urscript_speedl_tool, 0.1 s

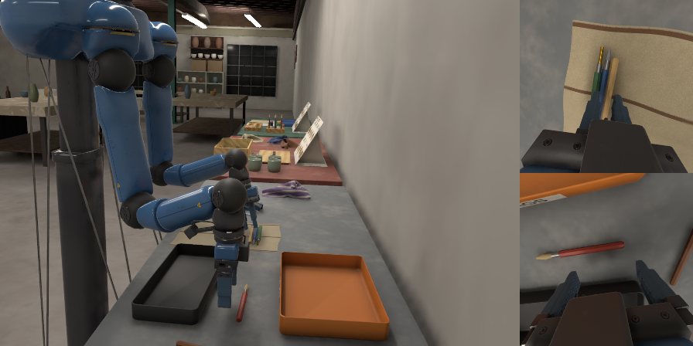R -56 485 925, 0 100 0, -5 0 -100, 94. L -14 500 1412, 25 95 -18, -96 26 6, 22. Base. Camera 1342, 1 22 98, 100 -4 0

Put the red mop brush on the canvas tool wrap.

speedl(in_tool([0.000, 0.000, 0.000, 0.00, 0.00, 0.00]), a=5) # right
rq_move(0) # right
speedl(in_tool([-0.050, -0.063, -0.121, -0.07, -0.03, 0.00]), a=5) # left
rq_move(185) # left
set_base([0.000, 0.000, 0.00])
